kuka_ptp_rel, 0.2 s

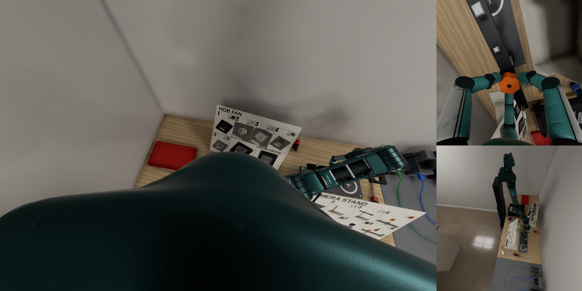R joints 63 39 78 8 -77 169, 347 -492 1063, 0 1 -100, -63 78 0, 34, tips 0 -26 151, 22 12 152, -23 13 152. Torso joints 819. Base. Camera 88 10 1691, 40 7 -91, 17 -99 0

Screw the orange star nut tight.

PTP_REL {A1 0.59, A2 0.17, A3 -0.46, A4 2.74, A5 -0.34, A6 -3.94}
GRIP(35.4)
SET_thumb({thumb_x 0.0, thumb_y -3.8, thumb_z 0.6})
SET_index({index_x 4.8, index_y 2.2, index_z 1.2})
SET_middle({middle_x -5.4, middle_y 3.2, middle_z 0.9})
